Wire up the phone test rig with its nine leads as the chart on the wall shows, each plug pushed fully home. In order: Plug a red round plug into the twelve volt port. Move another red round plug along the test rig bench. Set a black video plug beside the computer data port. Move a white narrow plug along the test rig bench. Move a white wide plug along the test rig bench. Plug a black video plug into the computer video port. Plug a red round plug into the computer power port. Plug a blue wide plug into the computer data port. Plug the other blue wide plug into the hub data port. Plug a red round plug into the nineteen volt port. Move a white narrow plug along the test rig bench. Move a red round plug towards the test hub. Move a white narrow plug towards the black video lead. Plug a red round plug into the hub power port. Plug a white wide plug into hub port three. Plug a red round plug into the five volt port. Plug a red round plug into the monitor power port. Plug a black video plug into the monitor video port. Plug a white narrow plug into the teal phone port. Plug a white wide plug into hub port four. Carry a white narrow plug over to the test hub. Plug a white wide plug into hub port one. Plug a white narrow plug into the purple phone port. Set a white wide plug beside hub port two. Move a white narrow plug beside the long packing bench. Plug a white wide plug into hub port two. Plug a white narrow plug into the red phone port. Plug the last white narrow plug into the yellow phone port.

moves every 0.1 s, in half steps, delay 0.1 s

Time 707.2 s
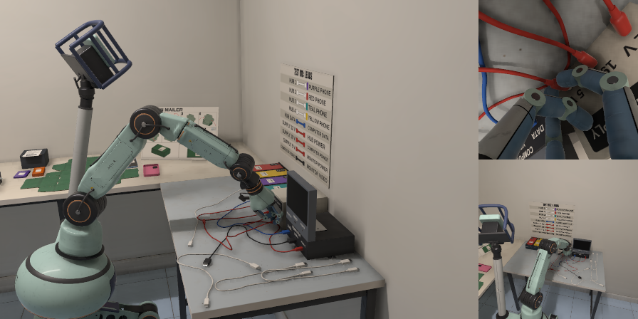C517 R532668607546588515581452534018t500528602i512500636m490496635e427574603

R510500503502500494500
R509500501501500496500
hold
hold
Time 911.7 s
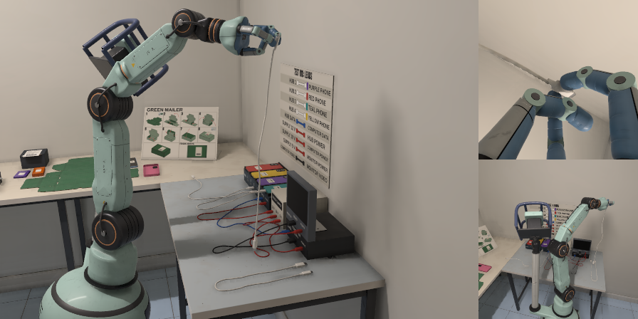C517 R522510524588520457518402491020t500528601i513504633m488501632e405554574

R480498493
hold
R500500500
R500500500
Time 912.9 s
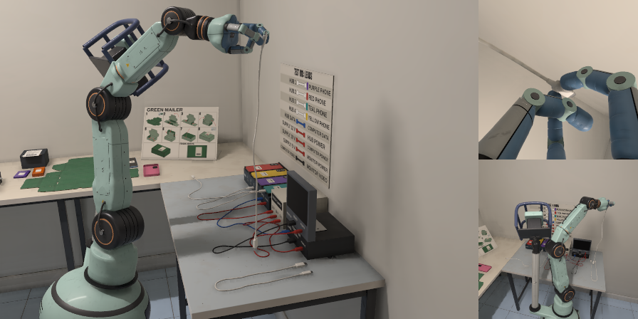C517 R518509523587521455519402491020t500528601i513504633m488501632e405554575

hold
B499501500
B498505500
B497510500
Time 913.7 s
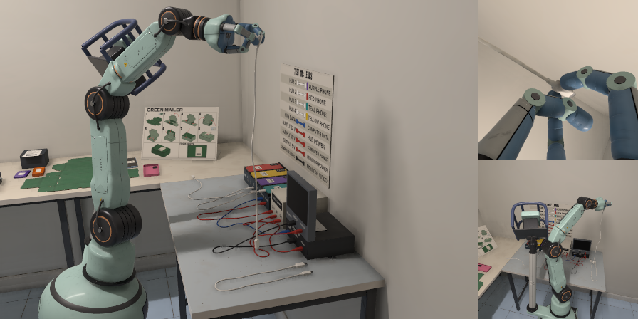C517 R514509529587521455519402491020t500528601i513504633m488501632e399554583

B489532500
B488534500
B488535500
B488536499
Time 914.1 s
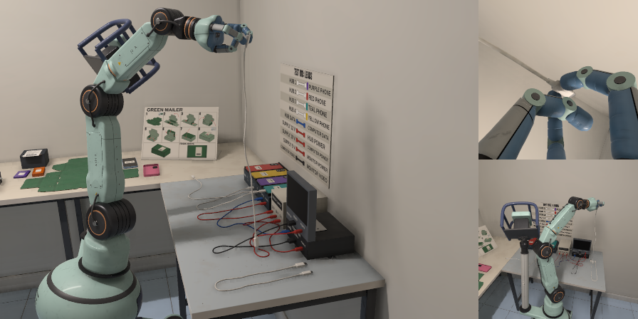C517 R507509540587521455519402491020t500528602i513504633m488501632e393554593

B488536499
B488536500
B489534500
B489532500
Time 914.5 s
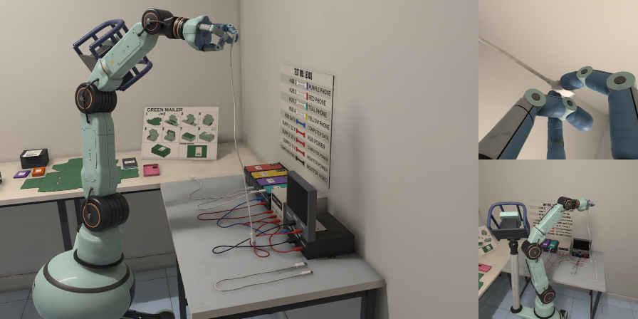C517 R497509556587521455519402491020t500528601i513504633m488501632e383554610

B490529500
B491525500
B493521500
B495516500
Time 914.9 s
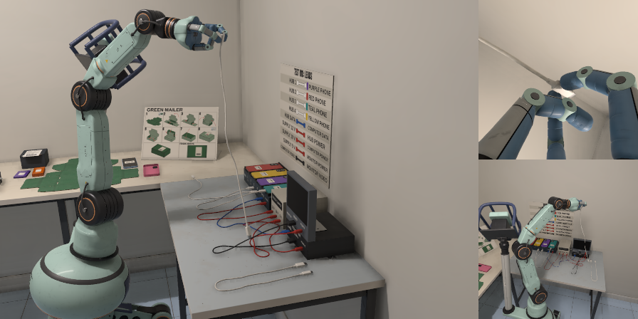C517 R490509567587521455519402491020t500528601i513504633m488501632e376554620

B496511500
B498506500
hold
hold
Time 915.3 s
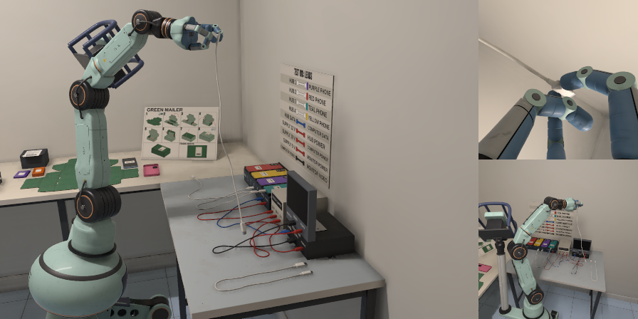C517 R488509571587521455519402491020t500528601i513504633m488501632e374554623

hold
hold
hold
hold
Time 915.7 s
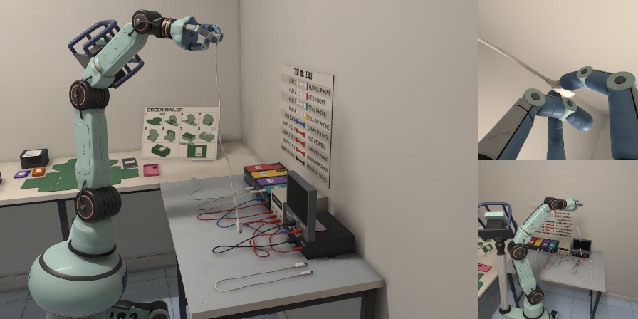C517 R488509570587521455519402491020t500528601i513504633m488501632e374554623

hold
hold
hold
hold
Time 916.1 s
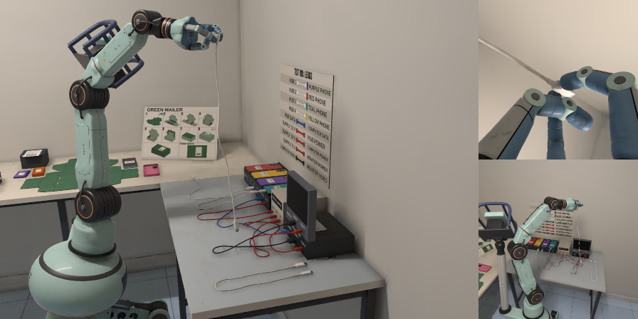C517 R488509570587521455519402491020t500528602i513504633m488501632e374554623

hold
hold
hold
R500500514500494500500
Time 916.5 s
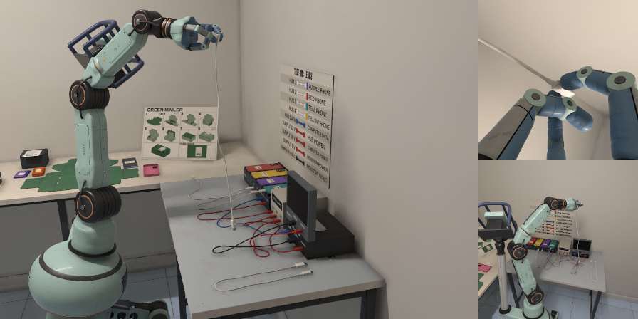C517 R488509570587521455519402491020t500528601i513504633m488501632e374554623

R498500533500488500500
R497500557501482498500
R497500576501476498500
R497498584500472500500
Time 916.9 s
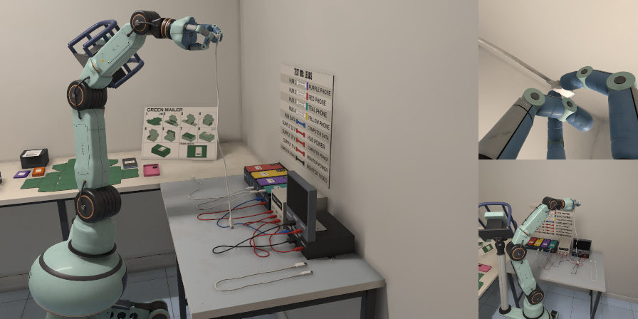C517 R488509580591521464519402492020t500528601i513504633m488501632e369554622

R499500585500470500500
R499500585502470501500
R499500585502470501500
R499500585500472500500
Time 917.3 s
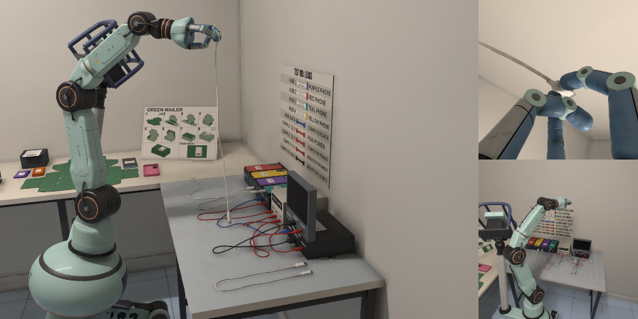C517 R487509598596521484521402496020t500528601i513504633m488501632e363554616

R497500586500472500500
R497500586500470500500
R496502585500470500500
R493504589500470500500
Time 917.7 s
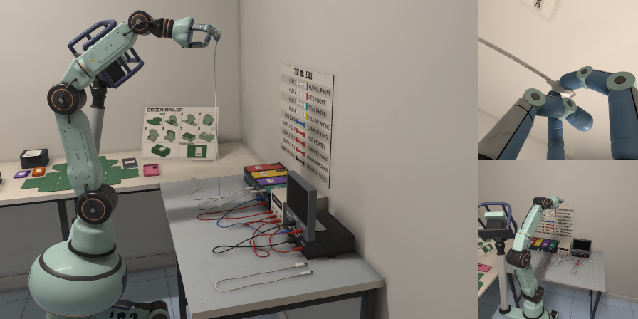C517 R487509616598521504521402501020t500528601i513504633m488501632e362553603

R493504586500472500500
R491504585500470500500
R490504586500470500500
R487504587500474500500
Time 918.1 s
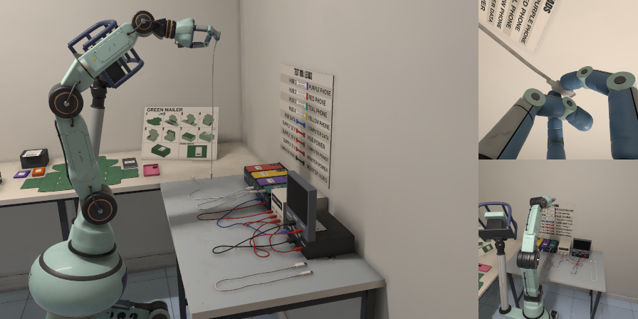C517 R485510634595521524520402505020t500528601i513504633m488501632e367554592

R486504586500476500500
R485506583500476500500
R484506582500476500500
R483506583502476501500
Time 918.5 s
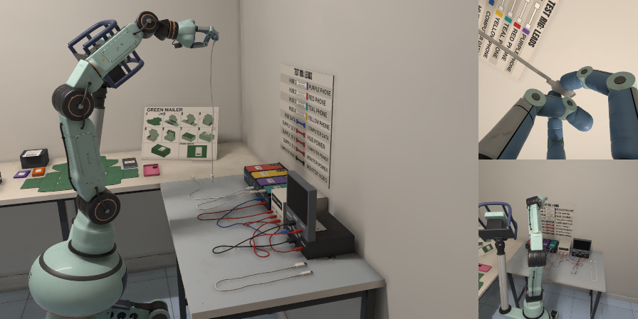C517 R483511653589521540519402509020t500528601i513504633m488501632e376554586

R483506583502476501500
R481508582500478500500
R479508581501478498500
R479510581501476498500
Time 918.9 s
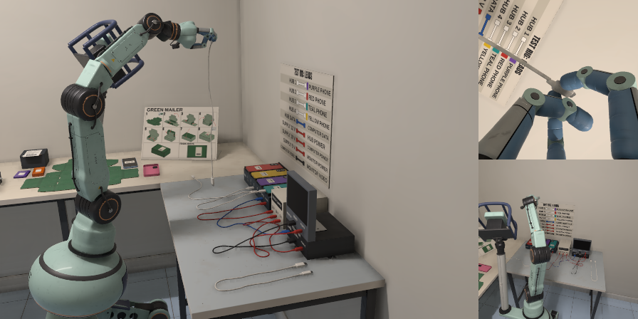C517 R479513671582521554518402512020t500528601i513504633m488501632e384554587

R479510581500476500500
R479508581500476500500
R480508579500478500500
R480508579500478500500
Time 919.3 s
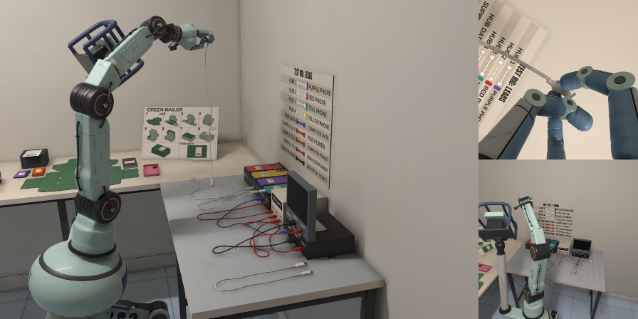C517 R475514687573521565516402514020t500528601i513504633m488501632e388554591

R479508581500476500500
R482508578503478500500
R482510573503480500500
R485506556500484500500
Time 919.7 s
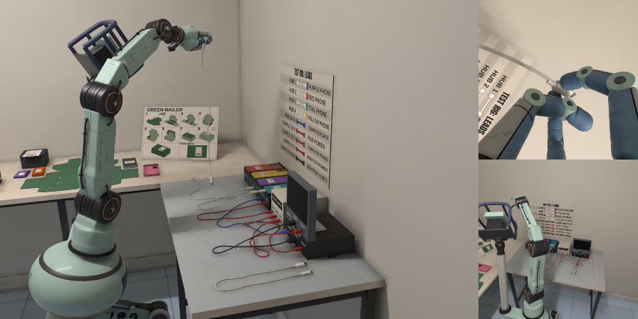C517 R470516706560521577513402516020t500528601i513504633m488501632e394554601

R489504536500488500500
R496502517
hold
hold
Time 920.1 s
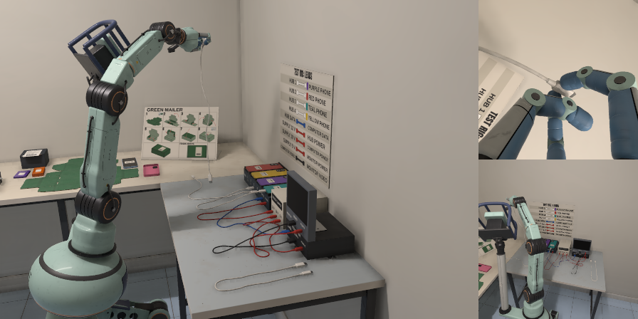C517 R468517713555521581512402517020t500528601i513504633m488501632e395554603

hold
hold
hold
hold
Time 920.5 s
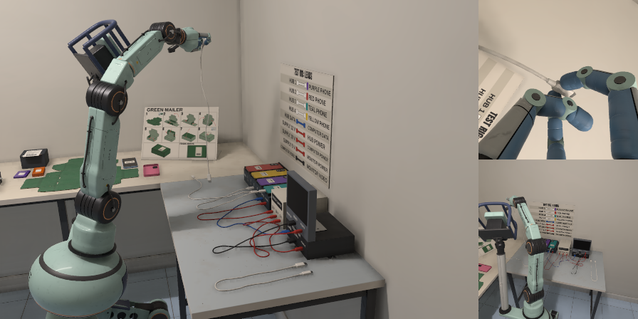C517 R468517713554521581512402517020t500528601i513504633m488501632e395554603

hold
hold
hold
hold
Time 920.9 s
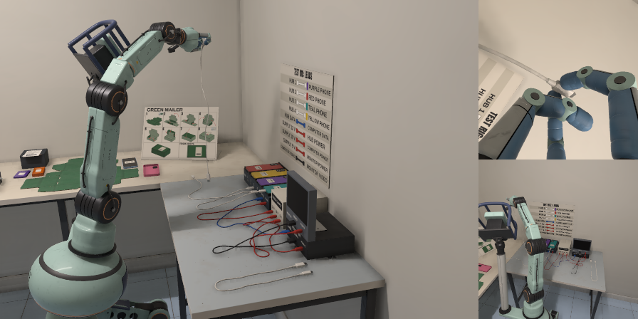C517 R468517713555521581512402517020t500528601i513504633m488501632e395554603

hold
hold
hold
hold
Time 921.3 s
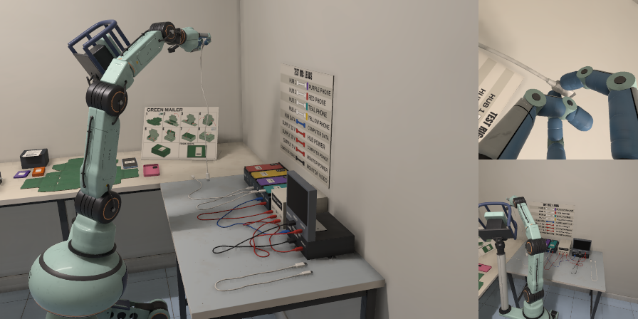C517 R468517713555521581512402517020t500528601i513504633m488501632e395554603

hold
hold
hold
hold
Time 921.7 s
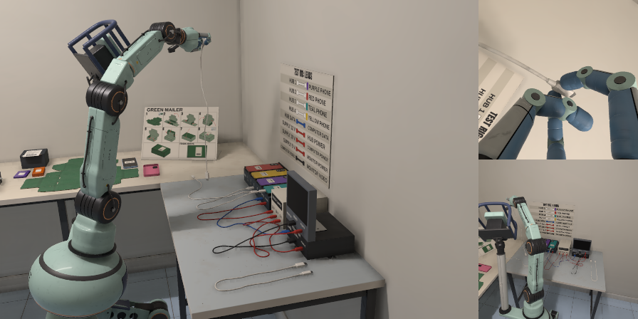C517 R468517713555521581512402517020t500528601i513504633m488501632e395554603

hold
hold
hold
hold
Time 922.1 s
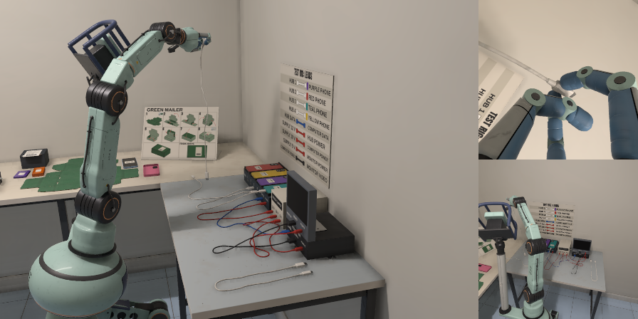C517 R468517713555521581512402517020t500528601i513504633m488501632e395554603

hold
hold
hold
hold
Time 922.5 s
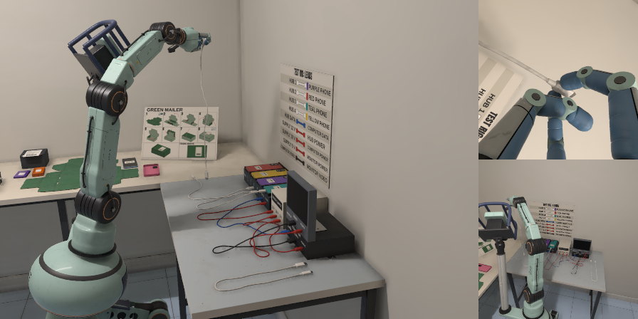C517 R468517713555521581512402517020t500528601i513504633m488501632e395554603

hold
hold
hold
hold
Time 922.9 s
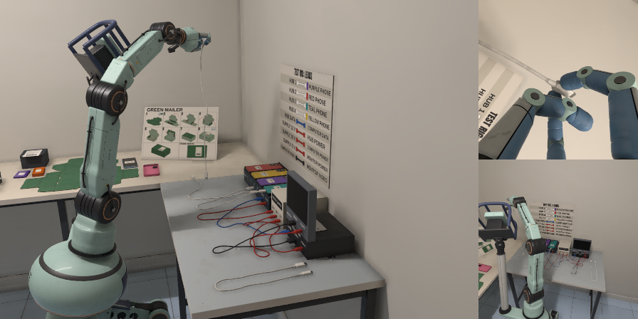C517 R468517713555521581512402517020t500528601i513504633m488501632e395554603

hold
hold
hold
hold
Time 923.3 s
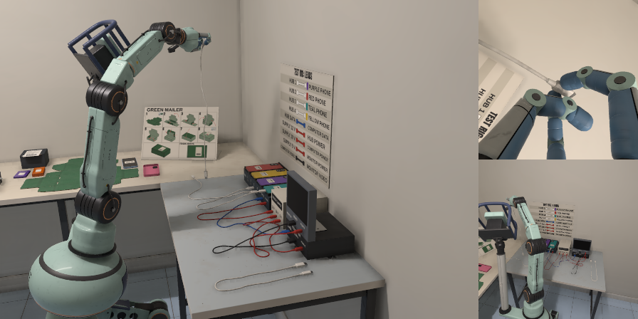C517 R468517713555521581512402517020t500528601i513504633m488501632e395554603

hold
hold
hold
hold
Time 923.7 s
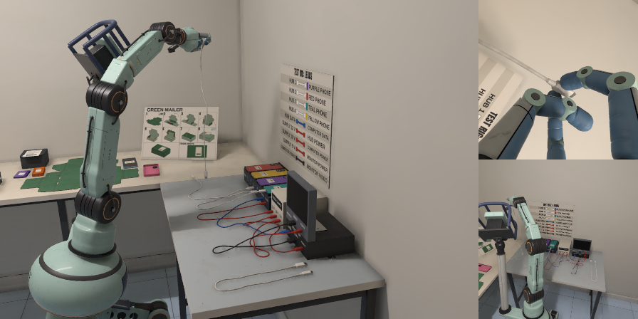C517 R468517713555521581512402517020t500528601i513504633m488501632e395554603

hold
hold
hold
hold
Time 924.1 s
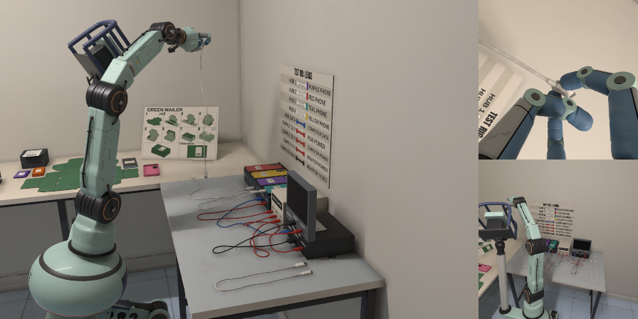C517 R468517713555521581512402517020t500528601i513504633m488501632e395554603

hold
hold
hold
hold
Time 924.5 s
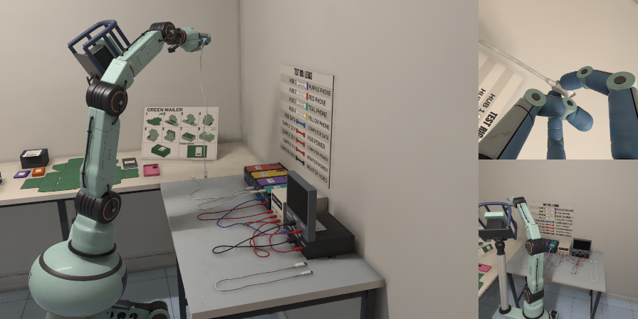C517 R468517713555521581512402517020t500528601i513504633m488501632e395554603

hold
hold
hold
hold
